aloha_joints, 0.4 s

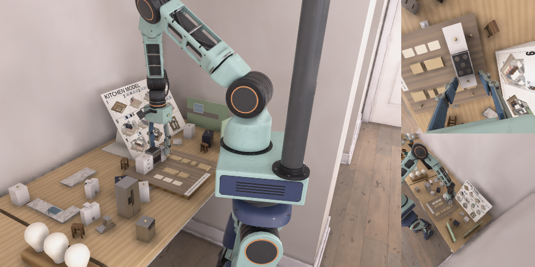R joints 15 48 -32 111 45 34 33, 373 -296 69, 0 0 -100, 93 -36 0, 60. Torso joints 453. Base. Camera 42 830 662, 13 -90 -41, -99 -15 1
[0.266, 0.838, -0.555, 1.944, 0.786, 0.588, 0.583, 0.44, 0.453, 0.000, 0.000, 0.000]

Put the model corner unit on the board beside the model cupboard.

[0.238, 0.796, -0.592, 1.953, 0.751, 0.625, 0.611, 0.44, 0.453, 0.000, 0.000, 0.000]
